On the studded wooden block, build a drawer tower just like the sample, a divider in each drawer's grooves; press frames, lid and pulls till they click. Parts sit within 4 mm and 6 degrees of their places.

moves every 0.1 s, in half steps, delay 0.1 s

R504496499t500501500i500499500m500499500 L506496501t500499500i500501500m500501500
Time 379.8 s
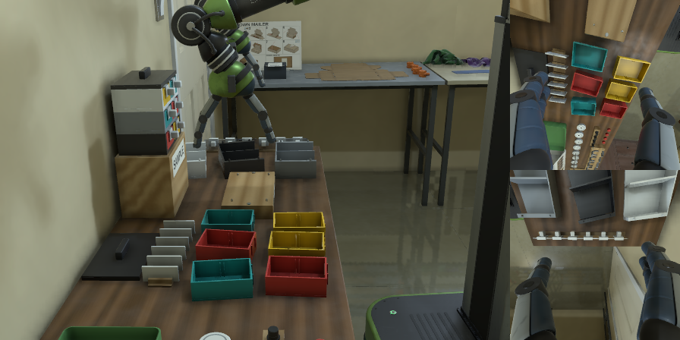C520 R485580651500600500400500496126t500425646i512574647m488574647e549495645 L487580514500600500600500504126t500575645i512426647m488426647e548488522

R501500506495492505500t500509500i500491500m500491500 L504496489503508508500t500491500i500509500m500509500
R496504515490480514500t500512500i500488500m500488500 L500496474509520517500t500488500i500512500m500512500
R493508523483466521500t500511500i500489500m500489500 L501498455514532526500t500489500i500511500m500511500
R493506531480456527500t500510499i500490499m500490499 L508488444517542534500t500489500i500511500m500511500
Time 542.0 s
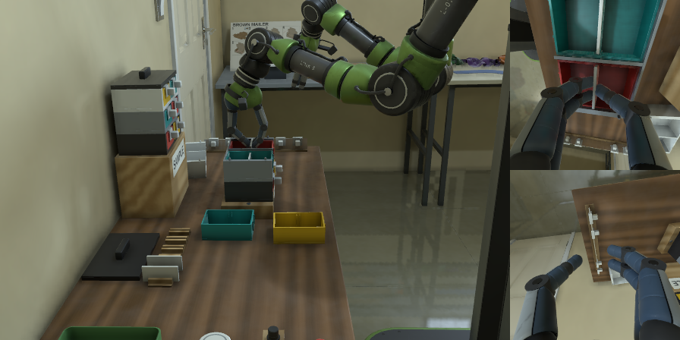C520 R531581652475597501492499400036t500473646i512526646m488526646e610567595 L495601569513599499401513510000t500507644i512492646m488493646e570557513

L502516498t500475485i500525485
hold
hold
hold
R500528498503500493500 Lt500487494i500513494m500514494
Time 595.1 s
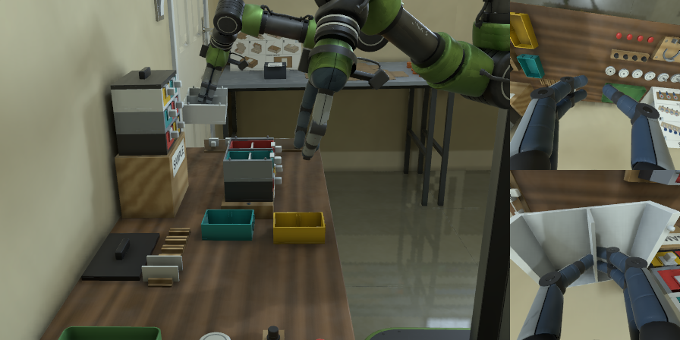C520 R467581610467594491506492400000t500492644i512506646m488506646e572539596 L517561440475597502496501400022t500520645i512481647m488481647e603547485

R573484373
R571486372498506500500
R571486372
R571486372498506500500
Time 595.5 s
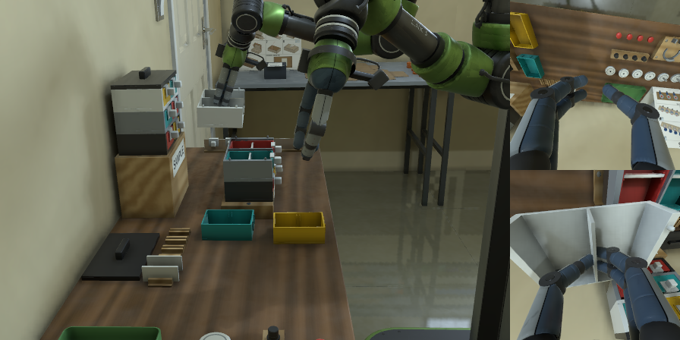C520 R478579590467594491503491400000t500492644i512506646m488506646e581542591 L517561440475597502496501400022t500520645i512481647m488481647e603547485

R569486372
R568492378498506498500
R559504396
R546518420 L502498502
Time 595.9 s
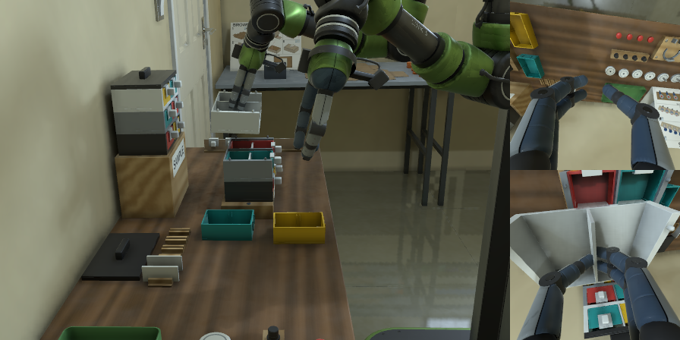C520 R489577570467594491500491400000t500492644i512506646m488506646e586543587 L517561439475597502496501400022t500520645i512481647m488481647e603547485

R529520451
R516514475
hold
hold
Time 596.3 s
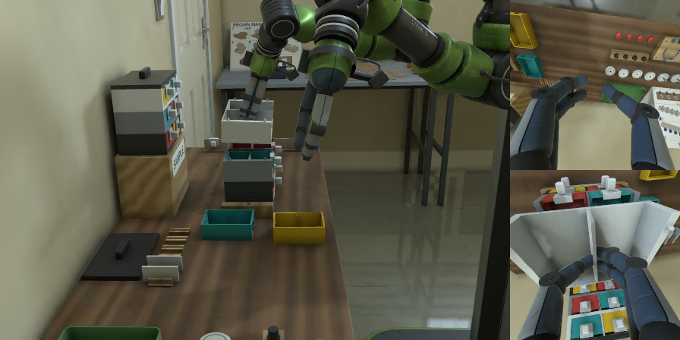C520 R494579560467594491498490400000t500492644i512506646m488506646e588544585 L517561439475597502496501400022t500520645i512481647m488481647e603547485

hold
hold
R500506502498500498500
R500516500497500496500
R498524500495500495500
